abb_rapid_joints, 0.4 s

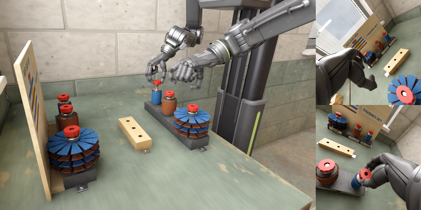R joints -26 22 -35 130 -23 -67 62, 293 -93 136, 5 22 -98, 97 -24 -1, 27, tips 13 18 104, 20 58 105, 5 57 105, -8 34 48, -18 34 43. L joints 61 62 -124 136 151 66 -75, 350 166 193, 29 -8 -95, -92 25 -31, 25, tips 13 -13 91, 13 -66 91, 5 -36 62, -8 -34 55, -18 -33 50. Torso joints 933. Base. Camera 658 595 358, -44 -81 -39, -88 46 4
T_ROB_R: MoveAbsJ [-26.3,21.5,-34.6,130.3,-23.4,-66.7,62.2], vmax, fine, tool0;
T_ROB_R: g_MoveTo 27.0;
T_ROB_R: Set_thumb [12.6,18.2,104.4];
T_ROB_R: Set_index [19.8,58.2,105.3];
T_ROB_R: Set_middle [5.1,57.4,104.8];
T_ROB_R: Set_ring [-8.3,34.4,47.7];
T_ROB_R: Set_little [-18.3,34.0,43.3];
T_ROB_L: MoveAbsJ [60.8,62.0,-123.9,135.7,151.4,65.6,-75.3], vmax, fine, tool0;
T_ROB_L: g_MoveTo 25.5;
T_ROB_L: Set_thumb [13.2,-13.2,90.8];
T_ROB_L: Set_index [13.2,-66.2,91.2];
T_ROB_L: Set_middle [5.2,-36.4,61.9];
T_ROB_L: Set_ring [-8.4,-33.6,55.3];
T_ROB_L: Set_little [-18.0,-32.9,49.7];
Set_torso [932.6];
Set_base [0.0,0.0,0.0];

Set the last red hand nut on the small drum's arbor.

T_ROB_R: MoveAbsJ [-26.4,21.4,-34.5,128.2,-23.8,-64.7,63.0], vmax, fine, tool0;
T_ROB_R: g_MoveTo 12.0;
T_ROB_R: Set_thumb [13.7,32.8,100.4];
T_ROB_R: Set_index [18.8,49.7,103.4];
T_ROB_R: Set_middle [5.4,51.0,103.0];
T_ROB_R: Set_ring [-8.3,34.5,47.4];
T_ROB_R: Set_little [-18.0,34.0,43.3];
T_ROB_L: g_MoveTo 26.0;
T_ROB_L: Set_index [12.9,-66.9,91.8];
T_ROB_L: Set_middle [5.2,-36.4,62.0];
T_ROB_L: Set_ring [-8.4,-33.6,54.6];
T_ROB_L: Set_little [-18.0,-32.9,49.5];
